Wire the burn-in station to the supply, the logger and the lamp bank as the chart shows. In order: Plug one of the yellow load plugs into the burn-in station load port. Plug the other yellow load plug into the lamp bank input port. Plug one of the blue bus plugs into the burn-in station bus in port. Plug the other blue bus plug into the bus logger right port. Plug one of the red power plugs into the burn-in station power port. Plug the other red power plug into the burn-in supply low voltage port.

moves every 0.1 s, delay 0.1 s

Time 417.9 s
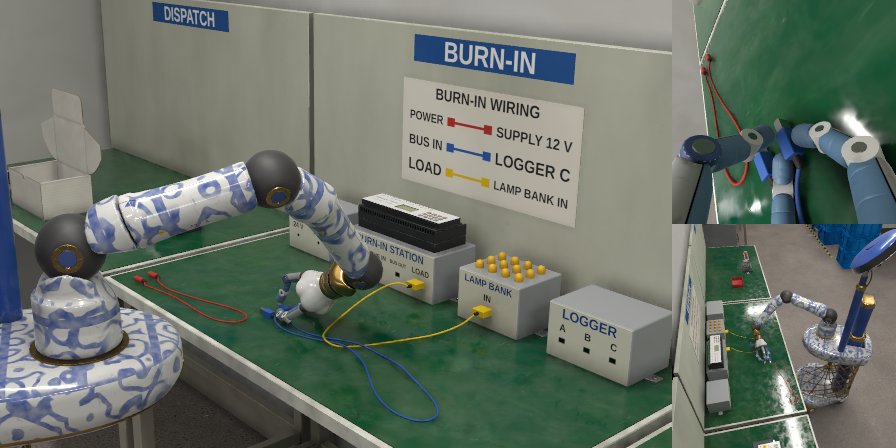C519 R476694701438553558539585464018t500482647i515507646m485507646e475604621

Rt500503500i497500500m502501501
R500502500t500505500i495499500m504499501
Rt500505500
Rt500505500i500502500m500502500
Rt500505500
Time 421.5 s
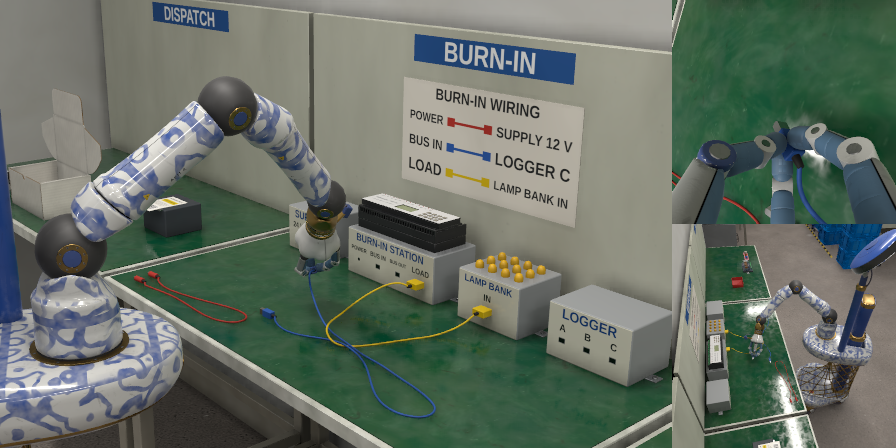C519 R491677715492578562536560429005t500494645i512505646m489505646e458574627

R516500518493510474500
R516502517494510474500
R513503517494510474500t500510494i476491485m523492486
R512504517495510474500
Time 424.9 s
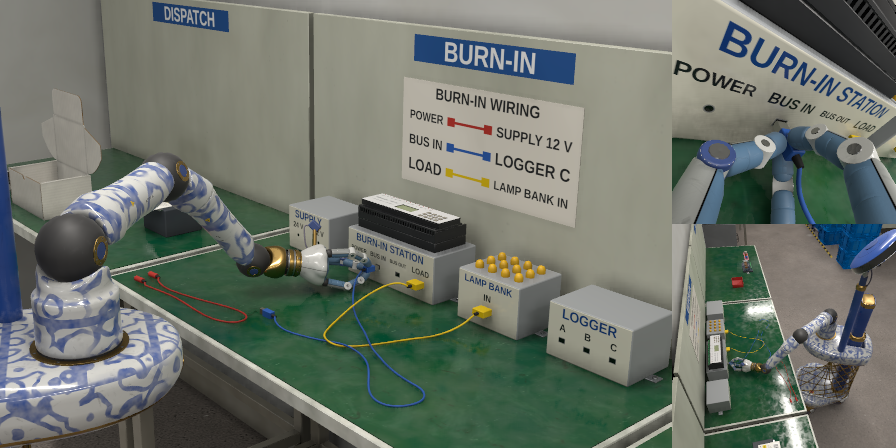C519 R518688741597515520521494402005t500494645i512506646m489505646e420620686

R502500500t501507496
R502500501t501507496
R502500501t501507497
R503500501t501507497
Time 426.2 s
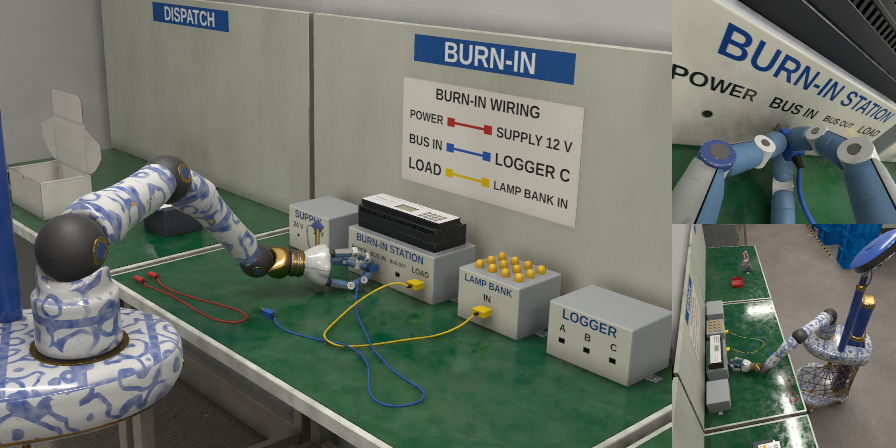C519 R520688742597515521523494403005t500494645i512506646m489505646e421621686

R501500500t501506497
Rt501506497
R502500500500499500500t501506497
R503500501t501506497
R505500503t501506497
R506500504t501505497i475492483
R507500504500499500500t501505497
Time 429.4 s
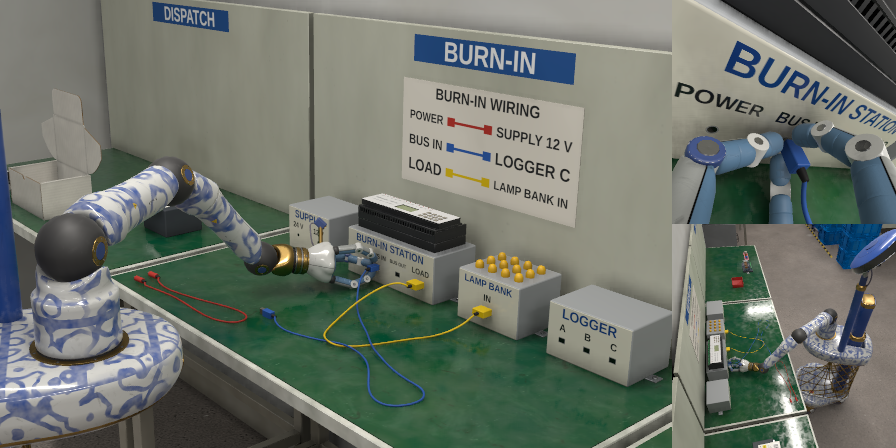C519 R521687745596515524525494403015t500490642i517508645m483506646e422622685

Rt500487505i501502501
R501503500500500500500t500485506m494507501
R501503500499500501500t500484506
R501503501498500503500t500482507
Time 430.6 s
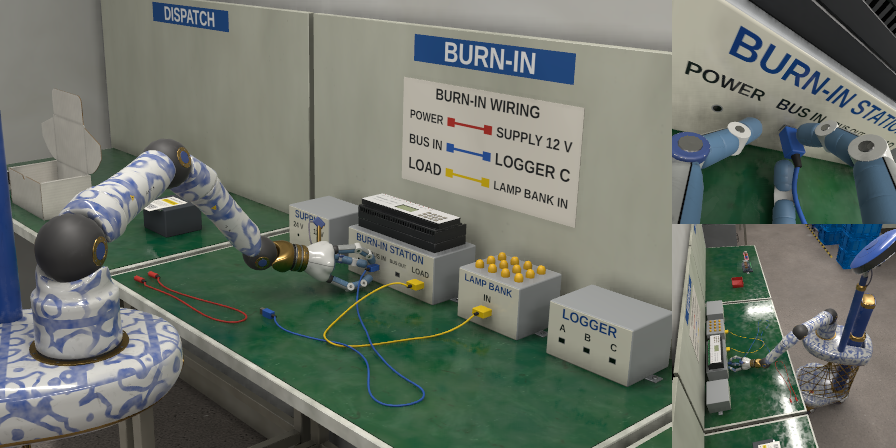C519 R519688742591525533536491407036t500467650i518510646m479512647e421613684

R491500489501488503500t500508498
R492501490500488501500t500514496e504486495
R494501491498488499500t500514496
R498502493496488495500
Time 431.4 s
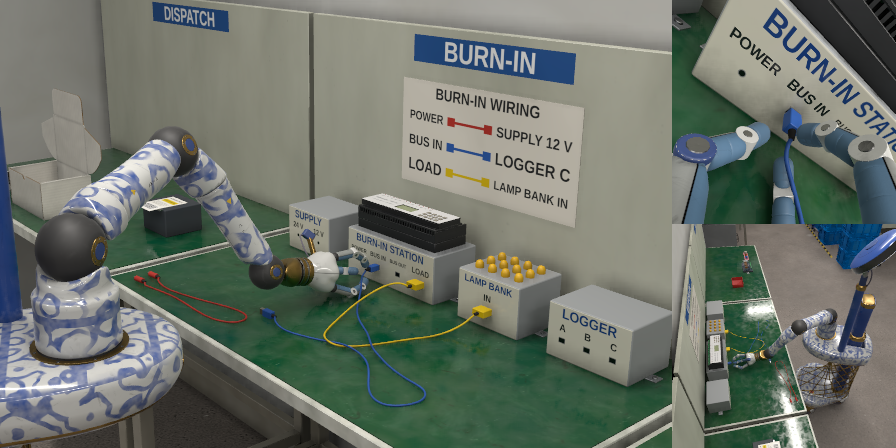C519 R516689737577522560564477427026t500478647i518510646m482510647e425606682

R501500499499497497500m500501500
hold
hold
Rt500504500i498499501m501499501
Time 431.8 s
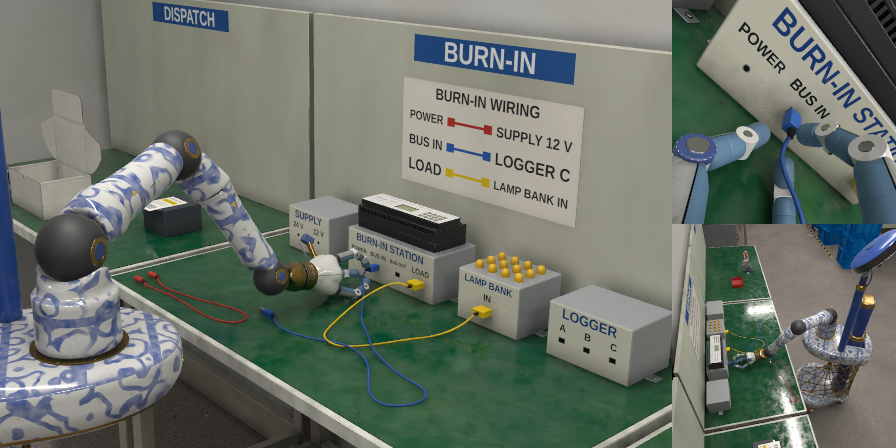C519 R516689736575521563566472431026t500478647i518510646m482510646e427608681

R502498501t500506500i496498501m503498501
R503496502t500506500i496498500m504498500
R504496502t500506500i495497500m505497500
R503497501t500506500i495497500m505497500
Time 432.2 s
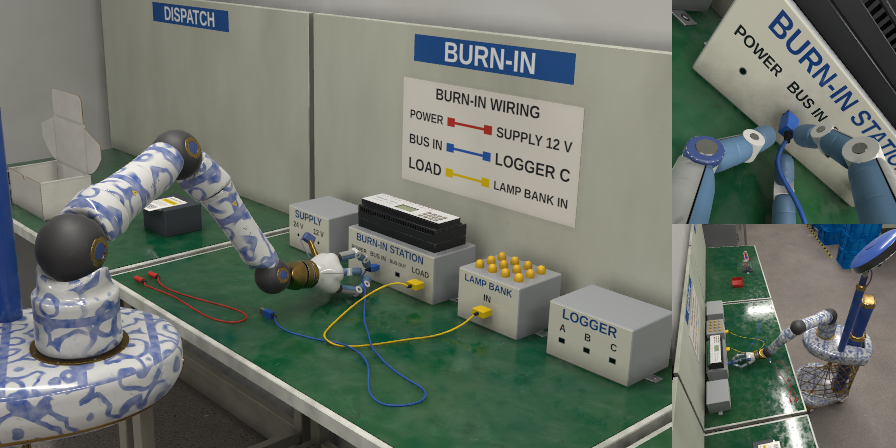C519 R517688737575520563566472430018t500484647i515509647m484509647e427608681

Rt500506500i495497500m505497500
Rt500506500i495497500m505497500
Rt500506499i495497499m506497499
R501500501t500501499i495497499m506497499
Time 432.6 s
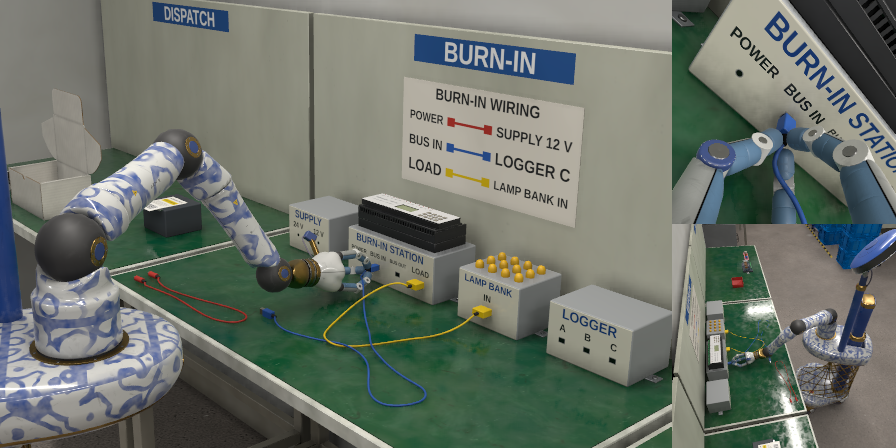C519 R518688737575521563566472430006t500490647i509505647m489506647e427607681

R502500502i499499499m506497499
R503500502t500503499i498499499m503499499
R503500503t500512494i487493492m513493491
Rt500520489i477487484m523487482
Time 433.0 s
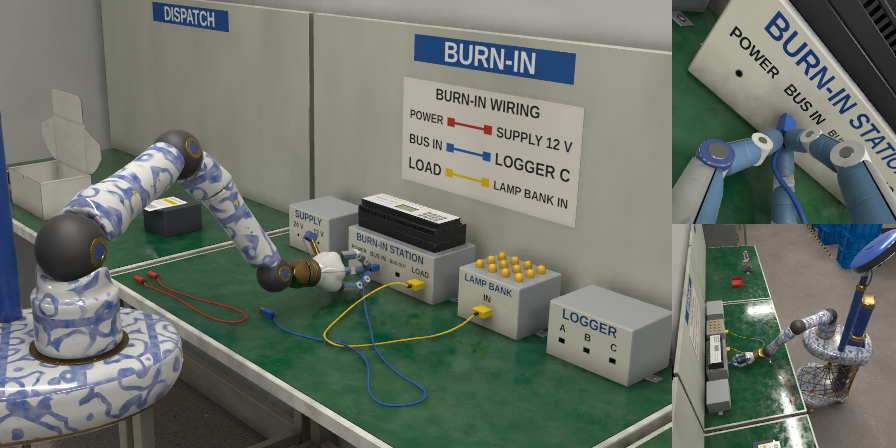C519 R518688737575521563566472430003t500490647i508504647m491505648e427608681

R502500503t500524484i472483476m529483475
R503501504i473484477m528483476
R504501504t500523485
R506501505
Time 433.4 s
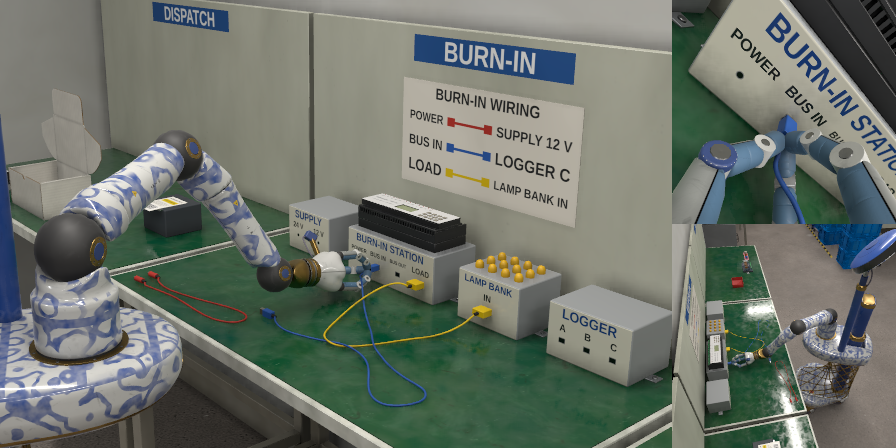C519 R518688738575520563566472430000t500493646i506505646m493505646e427608681

R507501505
R507500505
R508500506
R509500507
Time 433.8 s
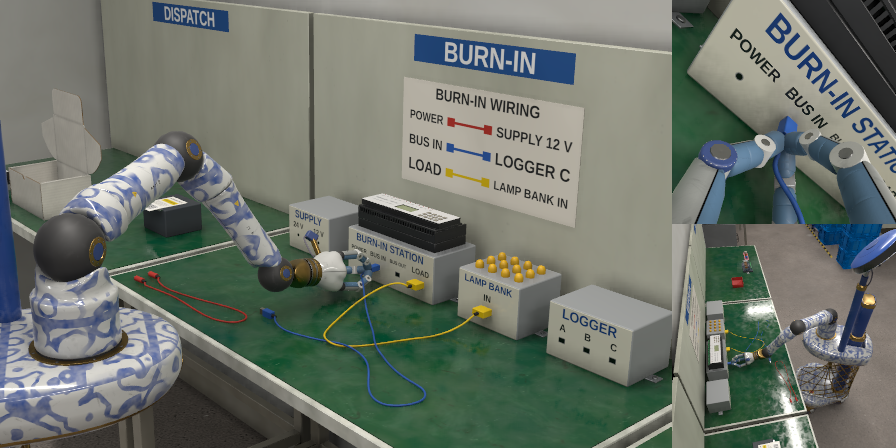C519 R518688738575521563566472430000t500493646i506504645m492505646e428608681

R510500508
R512500509
R502502501
R502501501
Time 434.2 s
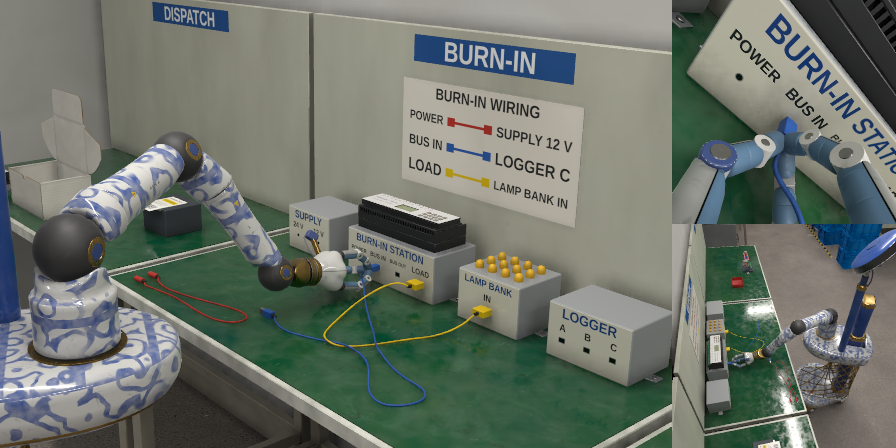C519 R518688739575521563566472430000t500493646i505504645m492505646e428609681

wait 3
R503501501
R503500501
R502500500
R500500499
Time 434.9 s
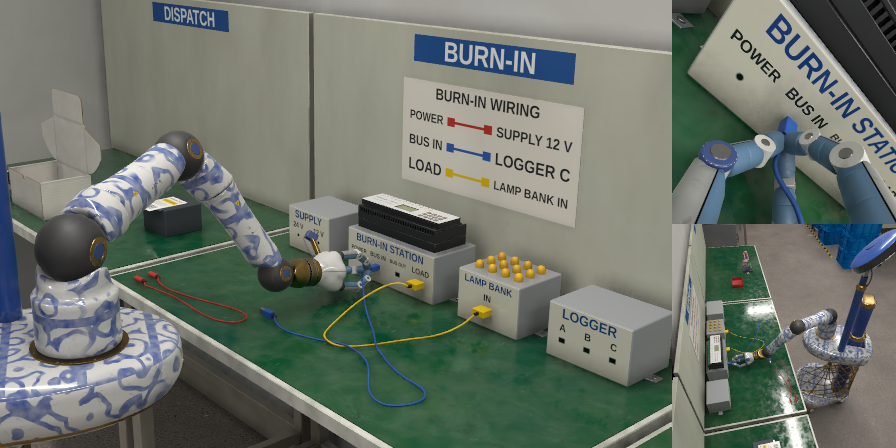C519 R518688738575520563566472430000t500493646i505504645m492505646e428608681

R499500498
R498500497
Rt500521487i477486482m525485480
Rt500523485i474485479m528484477
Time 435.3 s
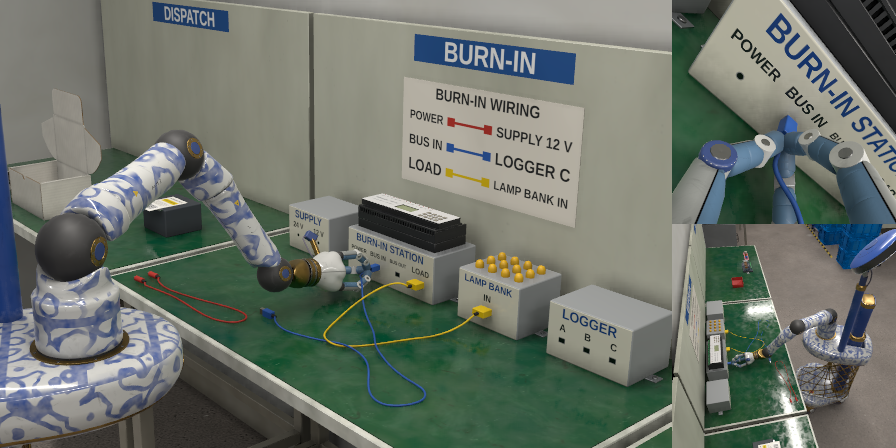C519 R518688738575520563566472430000t500493646i505503645m493505646e428608681

Rt500520488i478487483m524485481
Rt500516491i483490488m519488486
Rt500514492i486492490m517490488
R499500499t500508495i491495494m511493492
R499500498t500498498i502501499m501499497
R498499498t500491500i510506502m493503500
R497499497t500490500i511507502m492504500
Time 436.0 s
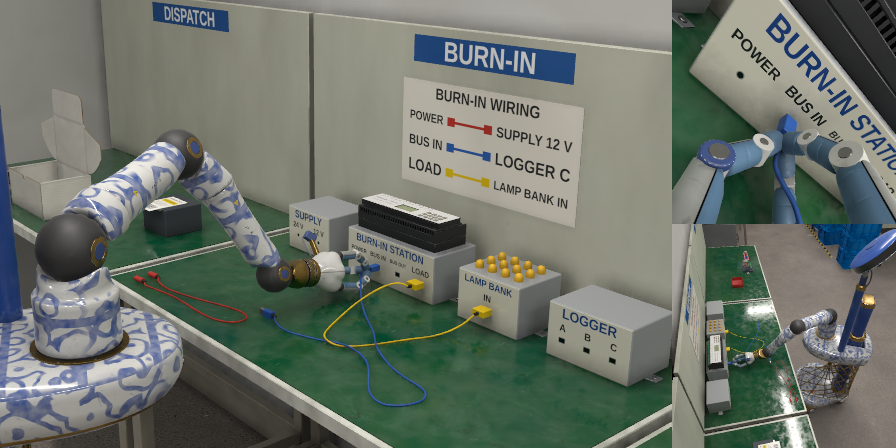C519 R518688738575520563566472430001t500491646i506503644m492506646e428607681

R495498498t500491501m492504501
R494498498t500497501i504503501m495502501
R489498497m499501500
R483498496t500501500m501500500
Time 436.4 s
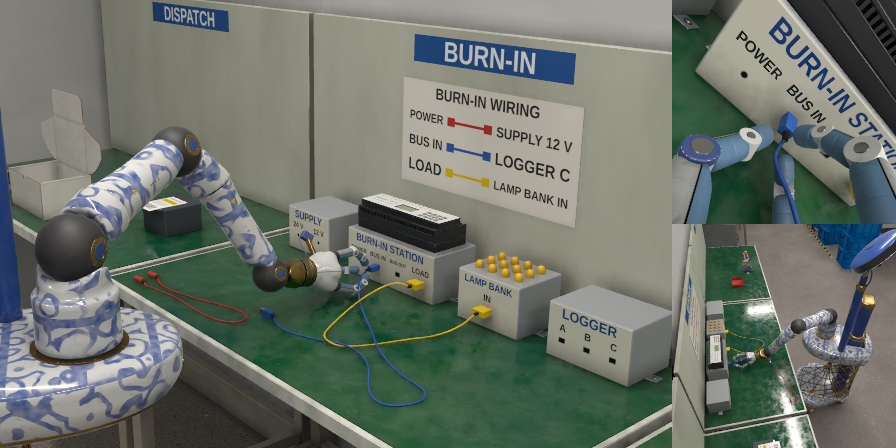C519 R515687737575521563566472430020t500482647i515509646m484509647e427606681

R476497496
R471494494499500500500i500499500m501498500e479487503
R475487490497499499500
R482482486493498498500m502497499
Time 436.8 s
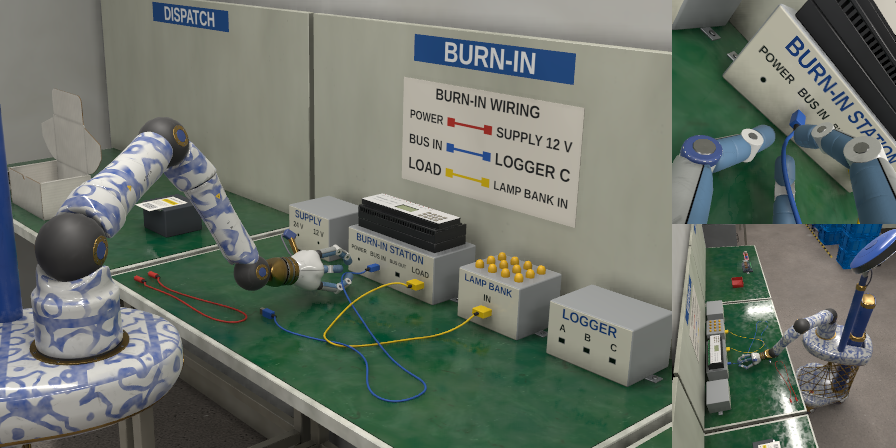C519 R505685734575521563567472431020t500483647i515509647m483510647e421602682

R488483486485496497500m503498499
R491487488477494496500
R494492490473493495500m501500499
R495494490472493496500m500501500e483478491
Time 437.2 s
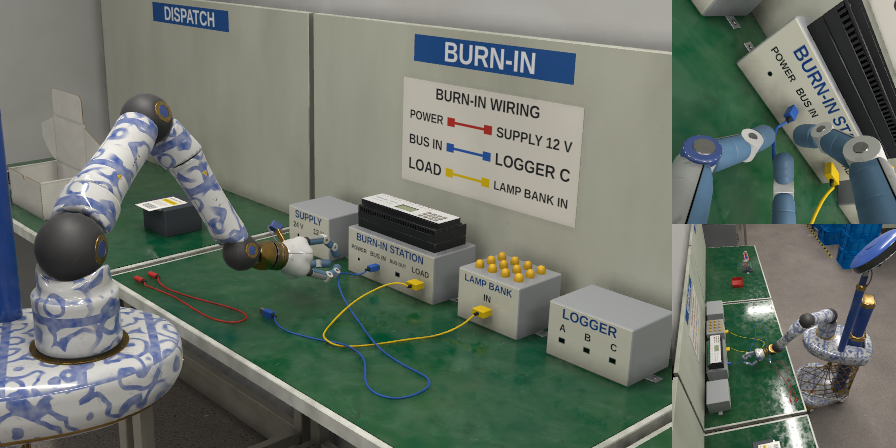C519 R500679729571533562569453445018t500483647i515508647m486508647e414590679

R495494491472493497500m499501500e483479491
R495494490472493498500e485480490
R495494489472493499500
R494494489473492499500
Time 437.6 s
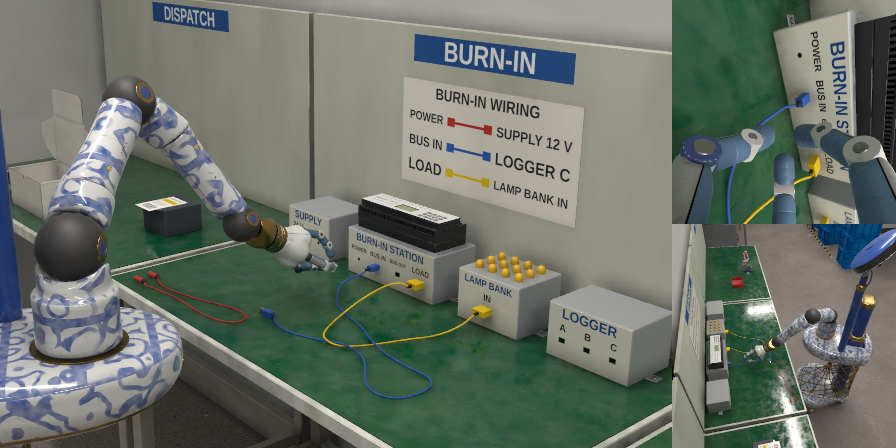C519 R498678725567554551571434477019t500483647i515508647m485509646e408581675

R493495488473492501500
R494496486473492502500
R493496483472492504500
R492497481473492506500
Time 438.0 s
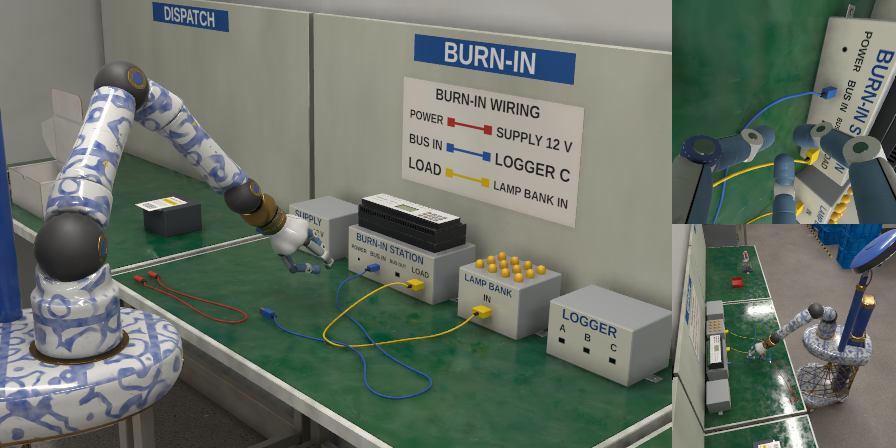C519 R495676718561572534573433513019t500483647i515508647m485509646e406574670

R491497478475491509500
R491499474477489513500
R490501470484487517500
R489503468491486521500
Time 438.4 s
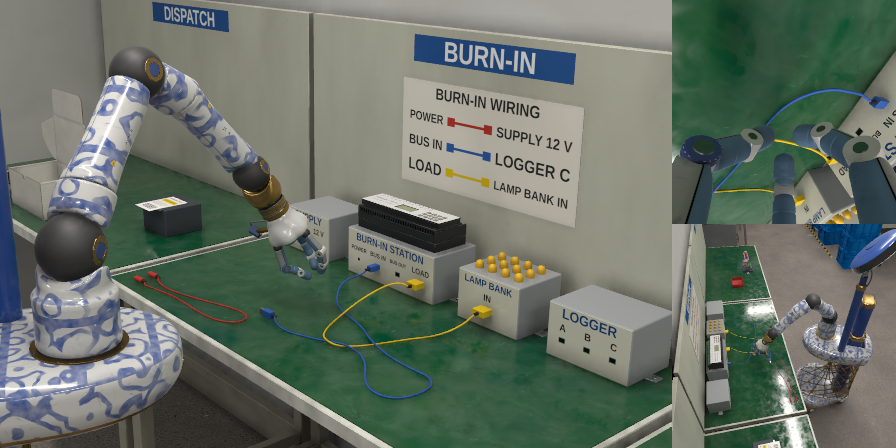C519 R491676709548586515576450541019t500483647i515508647m485509646e415566660

R489504469500485523500
R491506473508485523500
R493507476514486522500
R495507480517487520500
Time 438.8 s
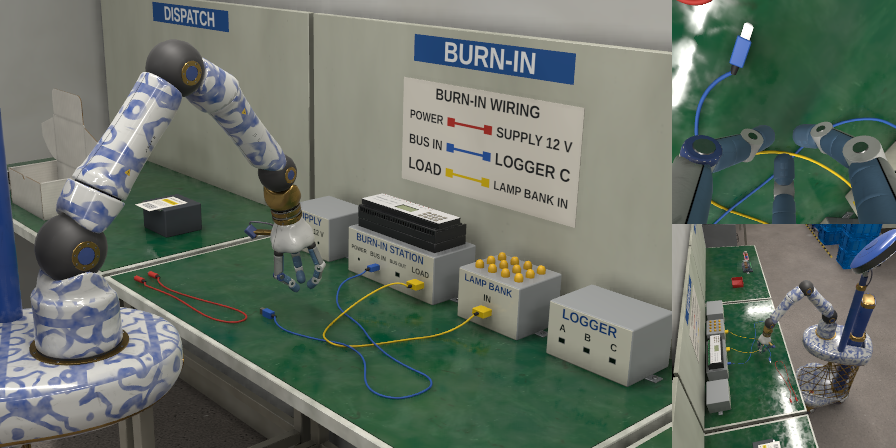C519 R485679696513597522576476561019t500483647i515508647m485509646e435561640

R496507484520488518500
R497507487523488516500
R497507488525488515500
R498507490525489514500
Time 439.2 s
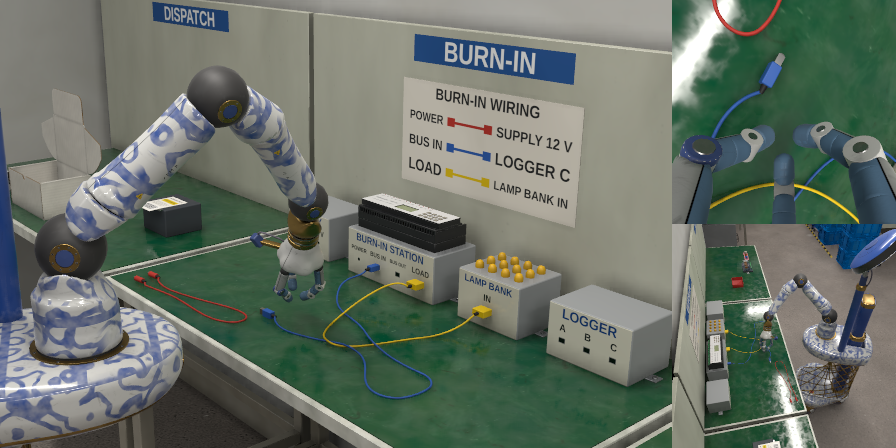C519 R481682690484586548570475567019t500483647i515508647m485509646e456568614

R499507492526490512500
R498509492526490510500
R496512493521493508500
R494515495514496505500
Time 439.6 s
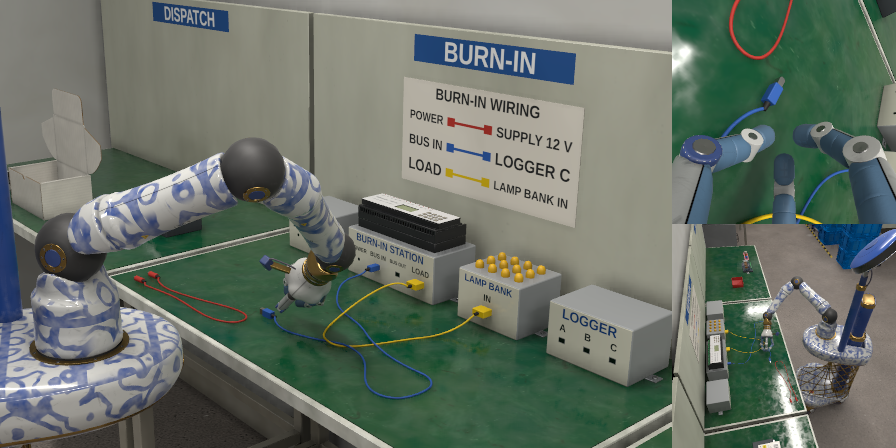C519 R480684687463561571564461566019t500483647i515508647m485509646e471591589

R496510498507498502500
R498504499502499501500
hold
hold
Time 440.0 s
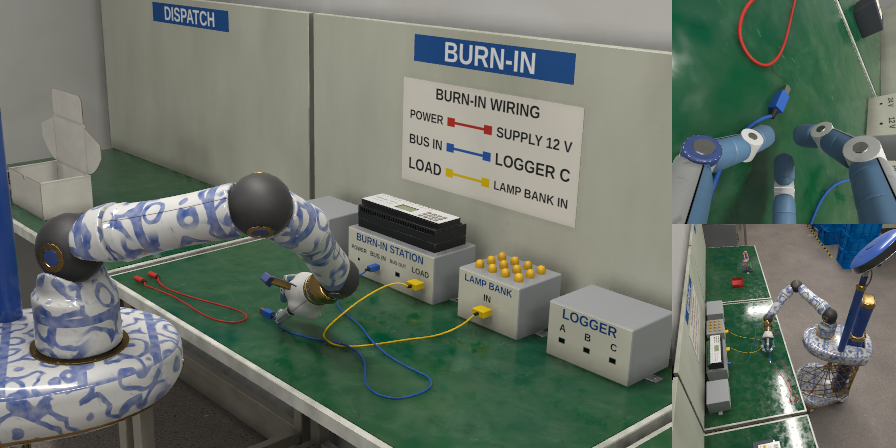C519 R478688686460553575563457564019t500483647i515508647m485509646e474603582

R495501506500499500500
R489502513500498500500
R484505519499498500500
R483507519499498500500
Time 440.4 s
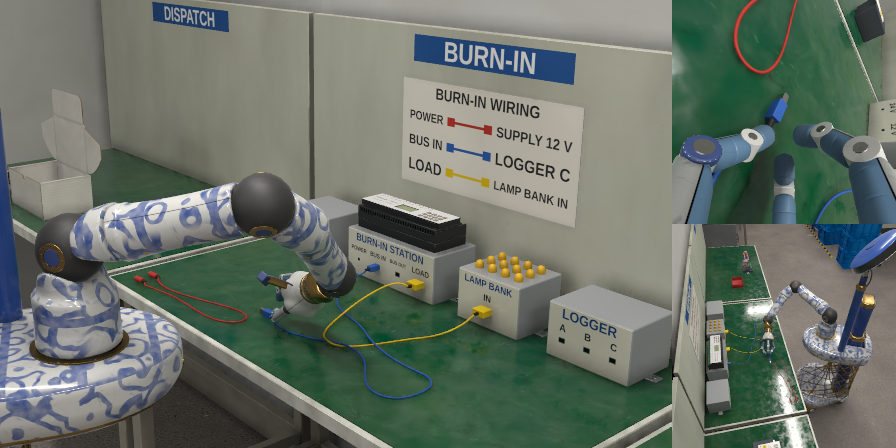C519 R475688690458553574562457566019t500483647i515508647m485509646e474604584

R485509515
R490510511
R493510507
R496509504
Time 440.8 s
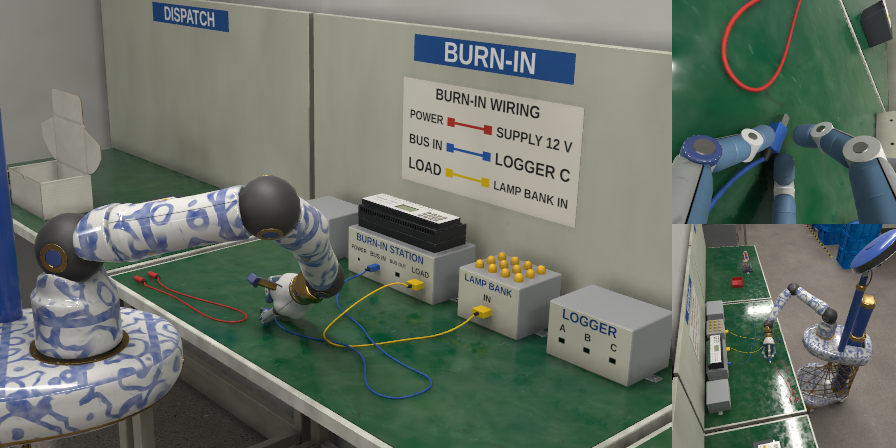C519 R469692696457553573561458567019t500483647i515508647m485509646e476606590

hold
R500503500
Rt500498501
hold
Rt500500501i497499500m501497500
R501501501t500502501i496498500m503496500
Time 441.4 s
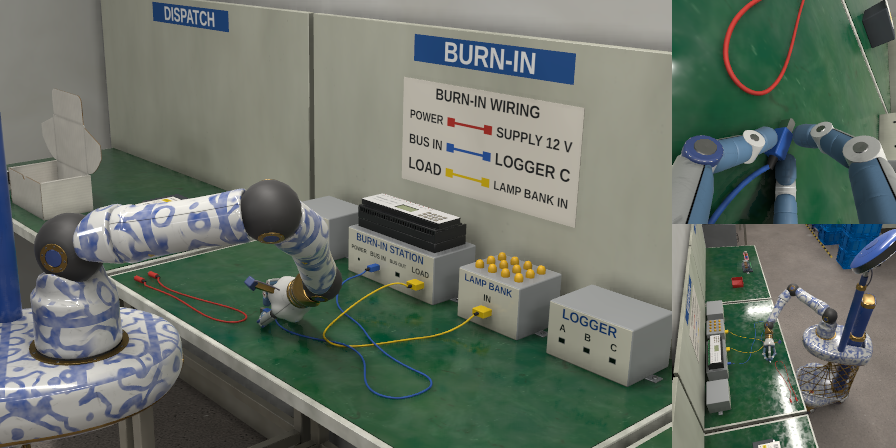C519 R468694696457553573561458567017t500485645i515508647m486510646e477608590

Rt500503501i496498500
Rt500497501i495498500m498499500
Ri495498500
Ri495498500
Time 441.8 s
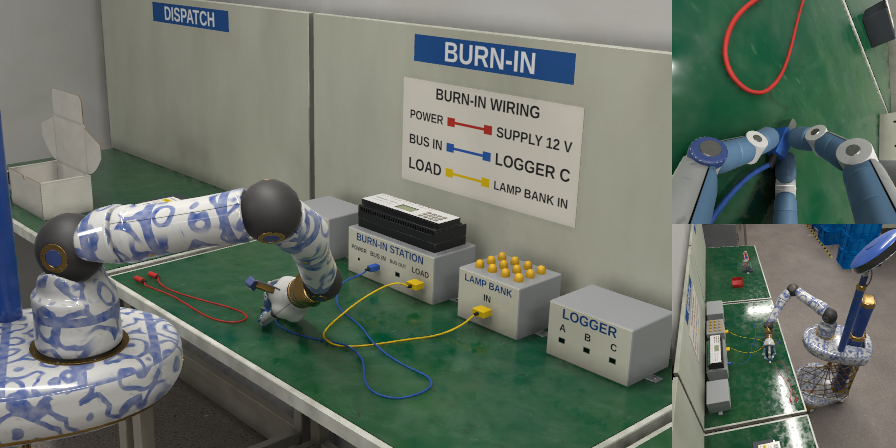C519 R469694696457553573561458567012t500486646i511506647m487509647e477608590

Ri495497500
Ri495497500
Rt500502499i496497497m503497498
Rt500509496i488493491m512492493
Rt500515493i481489485m519488488
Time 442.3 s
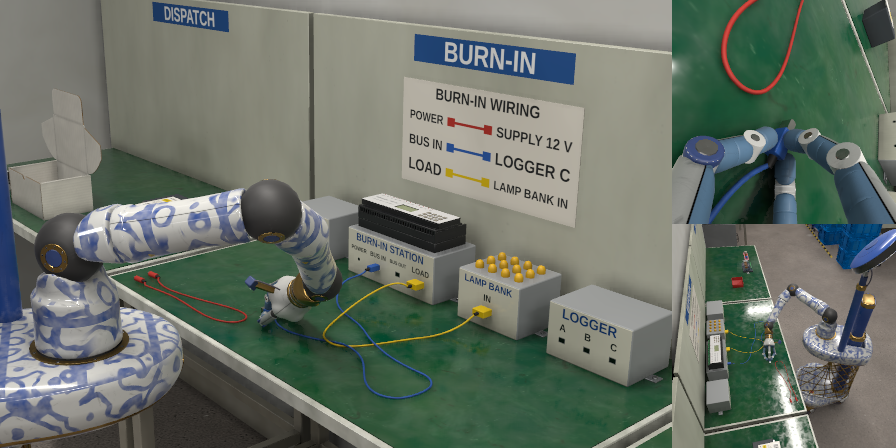C519 R469694696457553573561458567010t500485646i507504648m486509646e477608590

R500500499t500515492i479488484m519488488
R500495499
R501490500i481489486m516487489
R501483500i486492490m514486489
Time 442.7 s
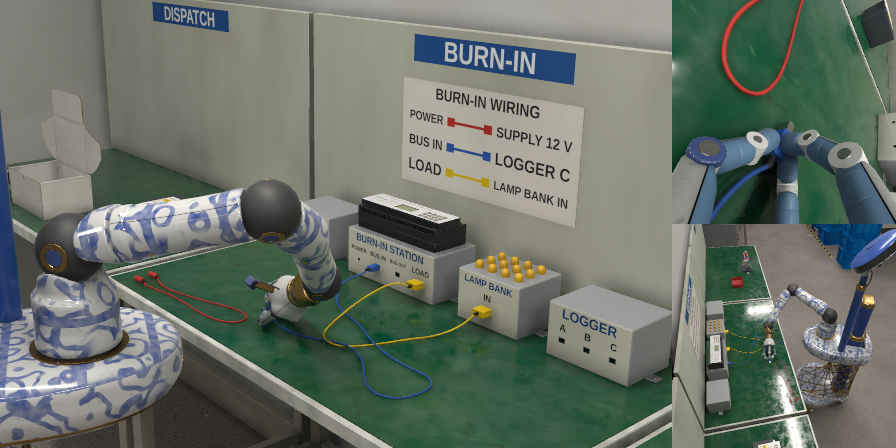C519 R468693696457553573561458567003t500488645i503502644m491509645e477607590

R500477500t500510495m512489491
R499474500t500511494i490494492m514488490
R499476500t500496503i508504506m495498503
R500485500t500500502i506504506m497497503
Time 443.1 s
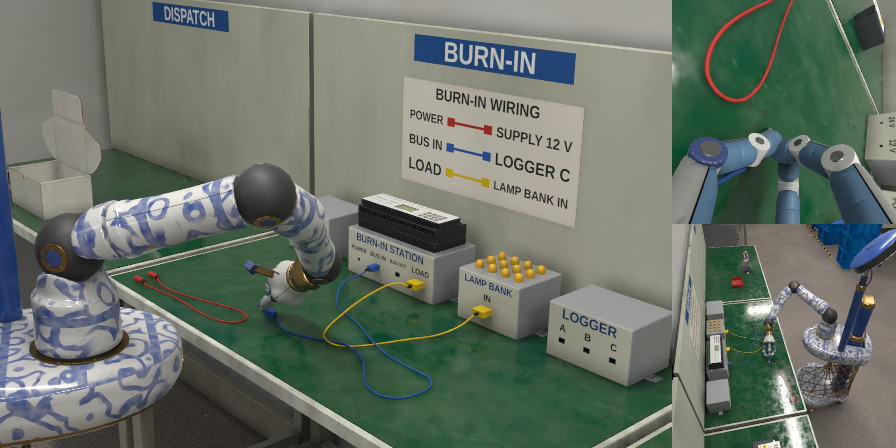C519 R469684696457554573561458567000t500490644i497498640m493509644e474600589

Rm499496502
R500500500t500505500m503496500
R500500500t500501500i506503502m501498500
R506502496t500495500i512507501m495502499
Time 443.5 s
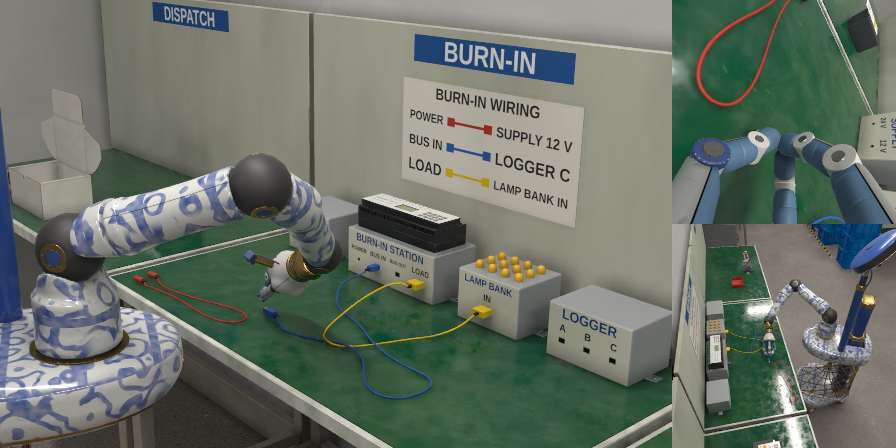C519 R469681696457553573561458567002t500488647i503502646m490507647e473598589

R513505492t500494499i512506500
R519509488
R521511487t500498500
R519512488
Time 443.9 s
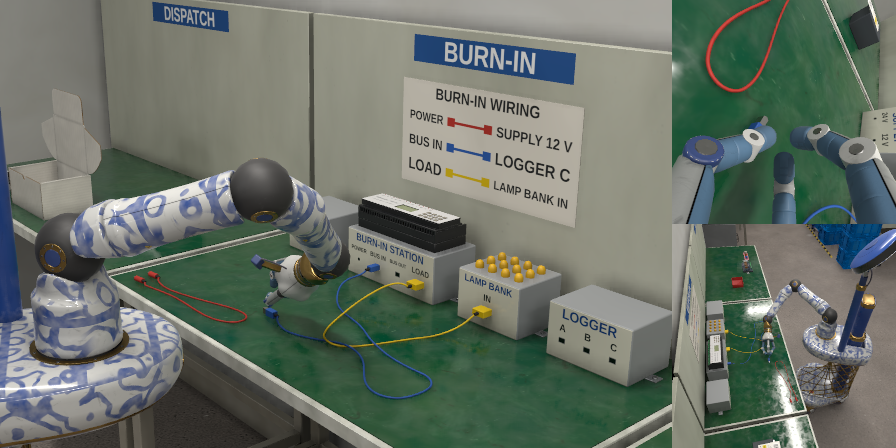C519 R473683693457553573561458567016t500483646i514508646m486508646e474600588

R515512491
R509508495
R504503498
R501500499
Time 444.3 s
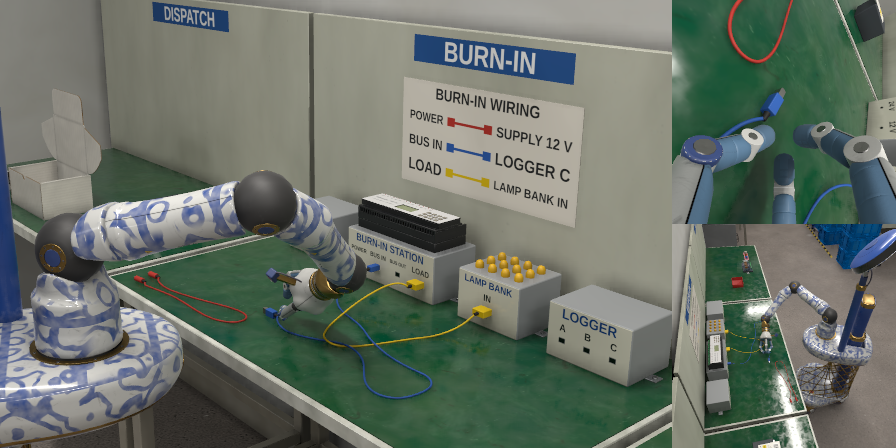C519 R480687689457553573561458567019t500483647i515508646m485509646e475604587

hold
hold
R495500503500502500500
R488502507501503500500
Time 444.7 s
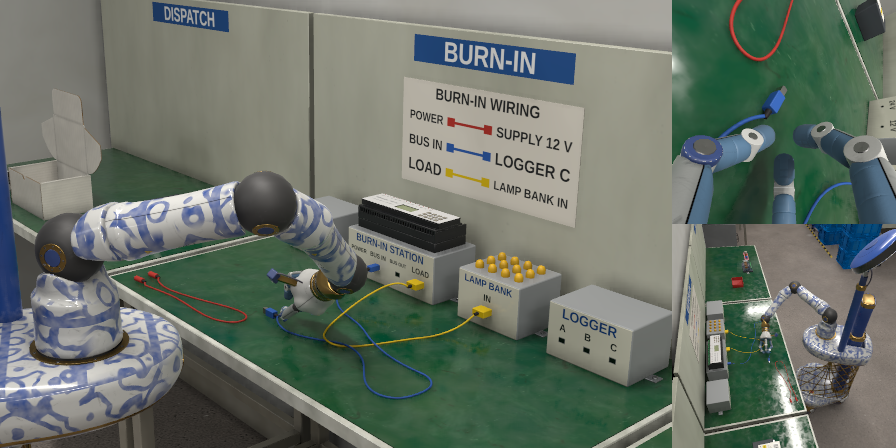C519 R480687689457553573561458567019t500483647i515509646m485509646e475604587

R482504510501504500500
R481507512500504500500
R484509512
R488510511500501500500
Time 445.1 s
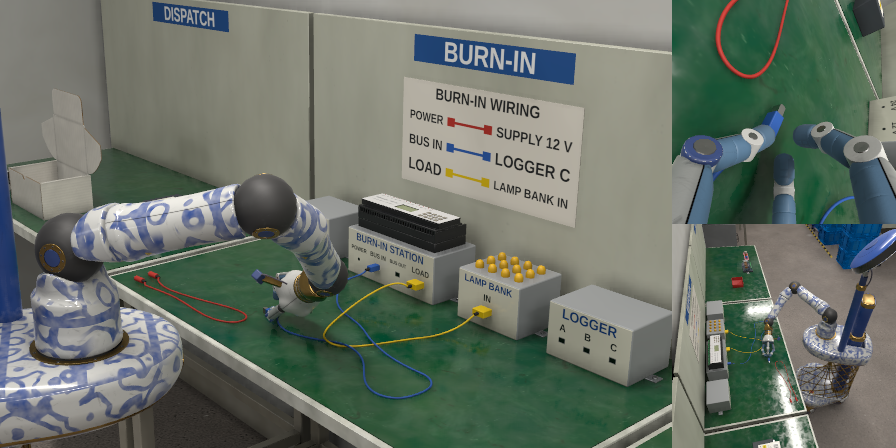C519 R474689693461553575565458563019t500483647i515508646m485509646e475605586

R493510507
R496509504
R498506502
hold
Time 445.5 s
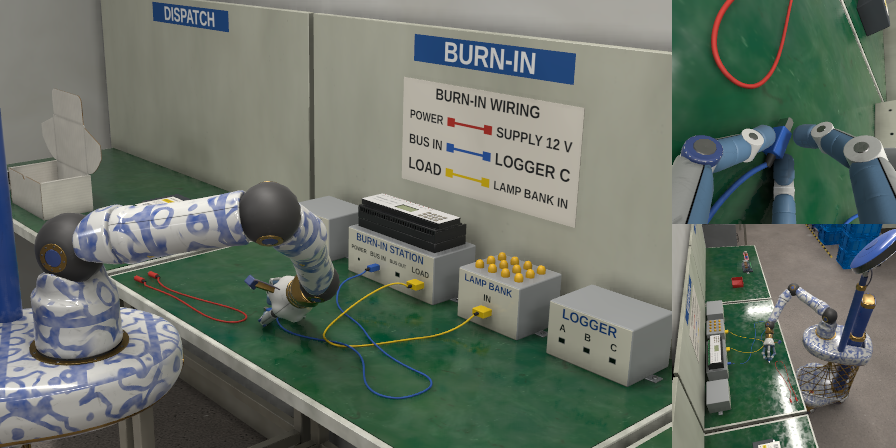C519 R470694697461553576565458563018t500484646i515508646m485509646e476608588

hold
Rt500499501
Rt500504501i496498501m503497501
hold
Rt500499500i496498500m499499500
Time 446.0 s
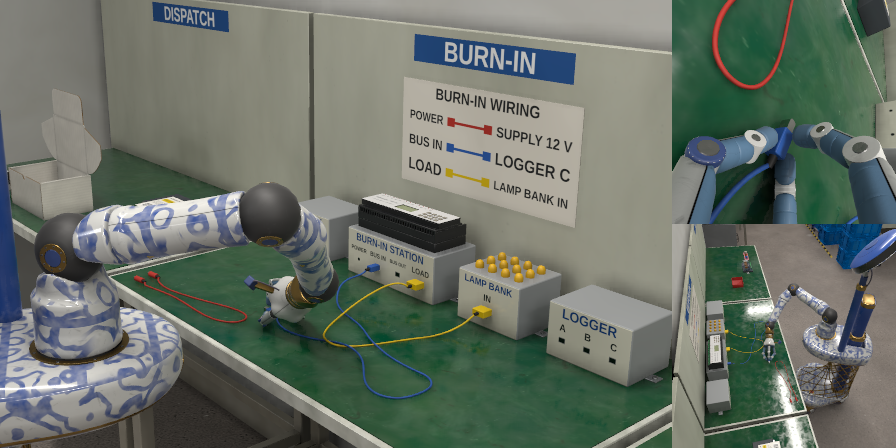C519 R470694696461553576565458563015t500486647i514508647m486509647e476609588

Ri494497499
hold
R501501500i495497500
Ri496498500
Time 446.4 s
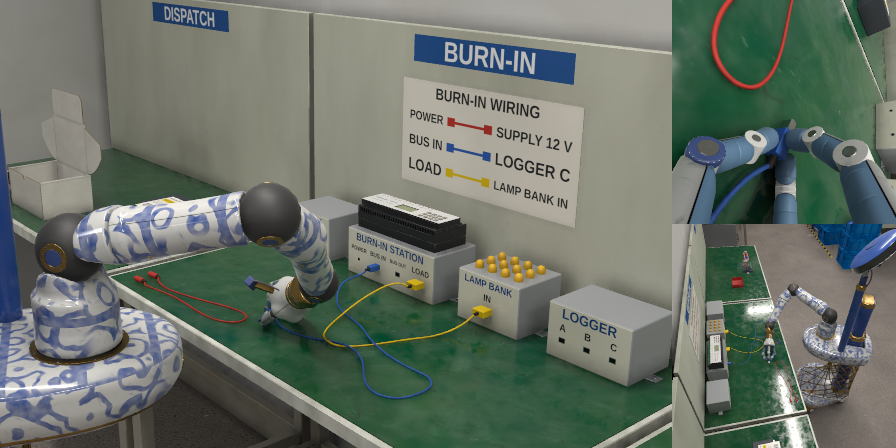C519 R470694697461553576565458563011t500486646i509505646m487510646e477609588

Ri498499500
Rt500504498i494497496m505495497
Rt500510495i486492490m513491492
Rt500516492i480488484m520487487
hold
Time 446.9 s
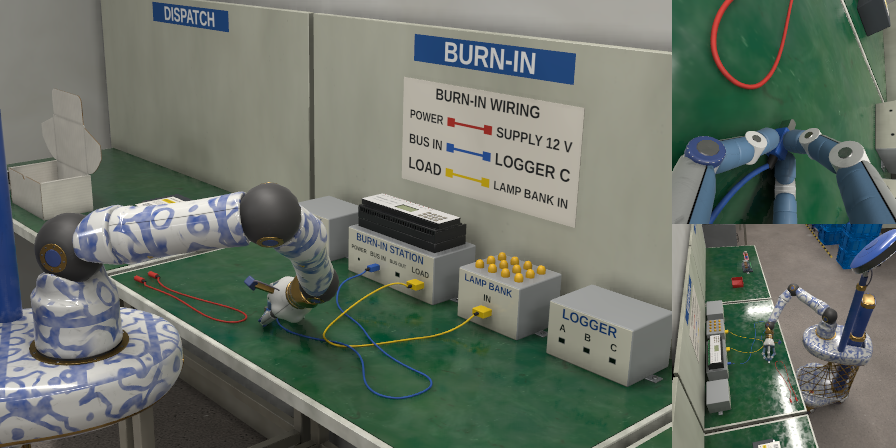C519 R470694697461553576565457563008t500487645i507504646m488508645e477609588

hold
Ri481489486
Ri482489487m517487489
hold
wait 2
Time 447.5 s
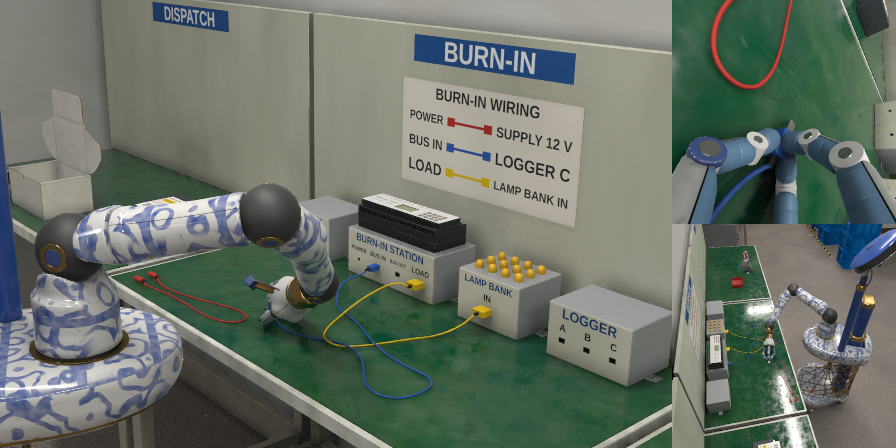C519 R470694697461552576565457563006t500488645i506503645m489509645e477609588

hold
R500500500500500500500
hold
hold
hold
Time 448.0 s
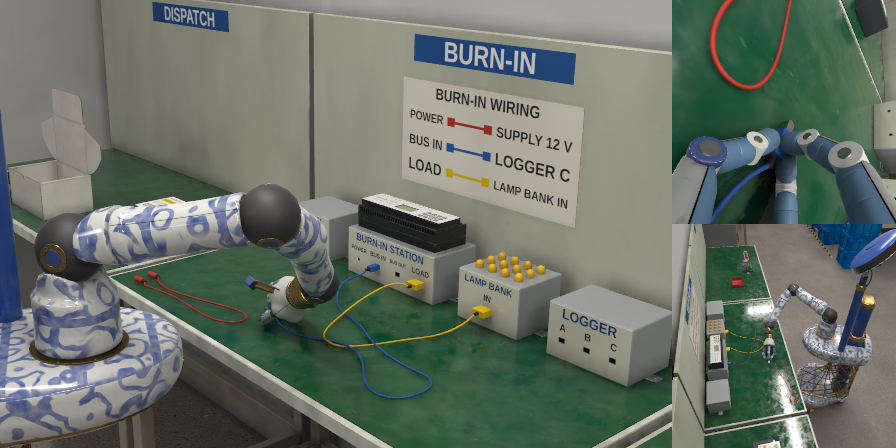C519 R470693697461552576565457563005t500487645i505503645m489508645e477609588

R500500500500500500500
Rt500515492i483490488m516486488
hold
hold
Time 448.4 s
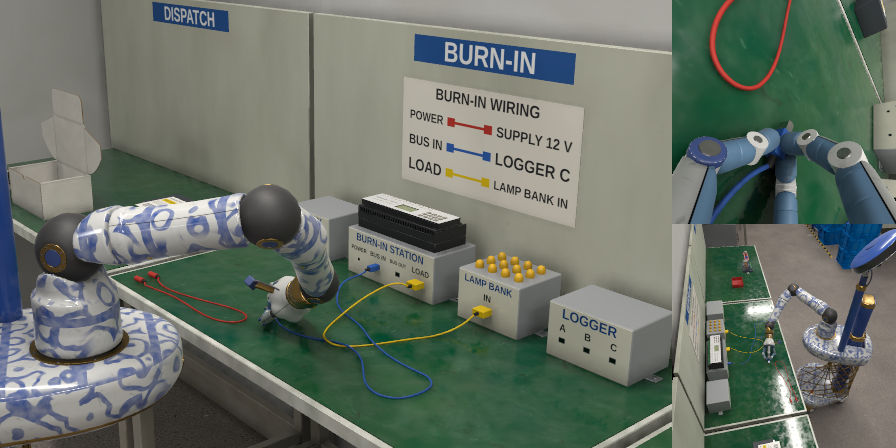C519 R470693697461552576565457562005t500487645i505502645m489508645e477609588

hold
Ri484491489
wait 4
Rt500509495i491494494m510491494
R501501500t500502499i498499499m502498499
R501502499499500499500t500499500i501500500m499500500
Rt500499500i501501500m499501500
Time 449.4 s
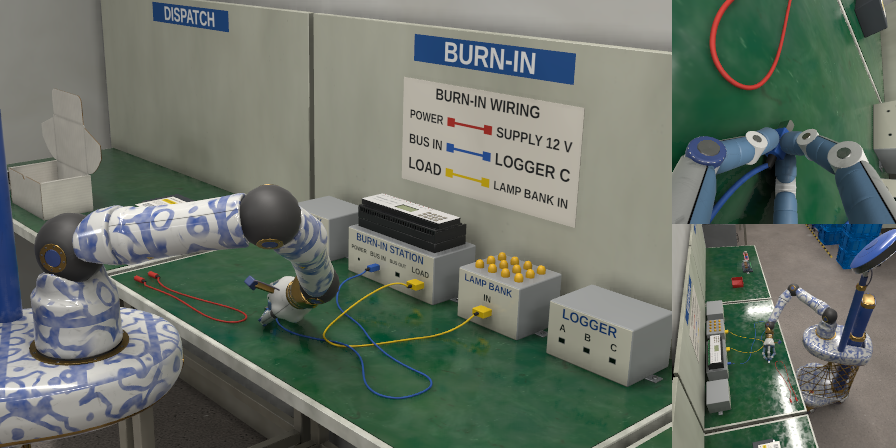C519 R470694697461552576565457562007t500486646i505503645m488509646e477609588

Rt500498500i502501500m498501500
hold
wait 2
R500500500499501500500
R500501501499504500500t500498500
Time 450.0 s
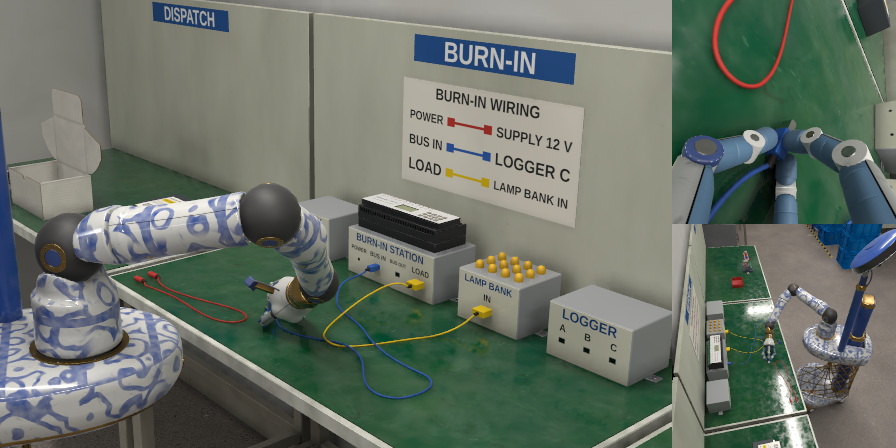C519 R470694697462553576565457563011t500485645i508504645m486510646e476609588

R500501501500506500500
R500501501500507500500
R500501501500506500500t500498501
R500501501i499500499
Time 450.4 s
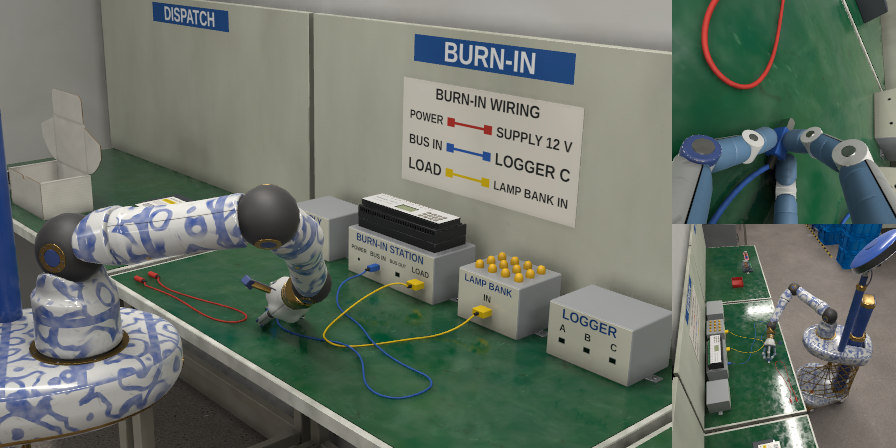C519 R470694697467553578570458558011t500485645i508504645m486510646e476609586

Rm500499499
R500501501500501500500
hold
hold
